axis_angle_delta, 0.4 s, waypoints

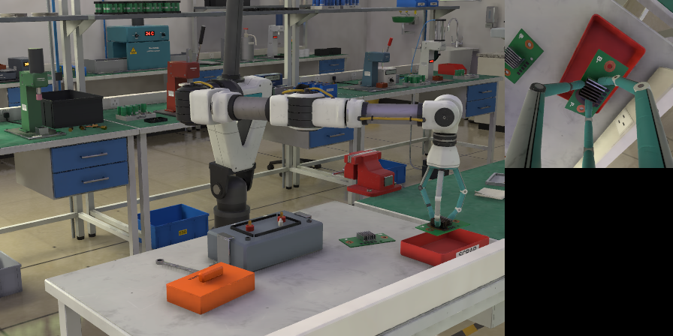R 738 39 97, -1 0 -100, 99 -13 -1, 34, tips 0 -16 198, 23 13 199, -24 13 199. Base. Camera 1605 -1598 671, -67 71 -23, 73 68 -1

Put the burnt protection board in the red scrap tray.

position: 0.3 0.1 -2.4; rotation: -0.05 -0.99 0.09 0.7; gripper: 1.9; thumb: 0.0 0.9 -0.3; index: -1.8 -0.8 -0.5; middle: 1.9 -0.7 -0.6
base: 0.0 0.0 0.0
